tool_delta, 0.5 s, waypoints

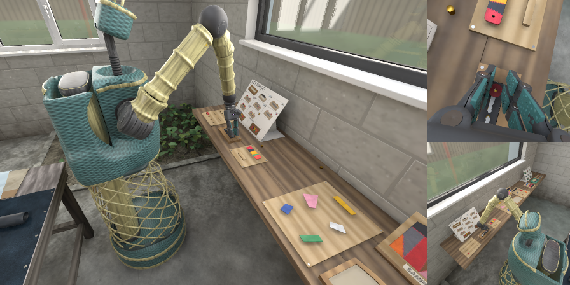R 133 679 1086, 14 91 -39, -93 -1 -36, 22. Base. Camera 733, 1 57 82, 100 -1 0

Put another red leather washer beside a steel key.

R500500502500500500496 B500500500
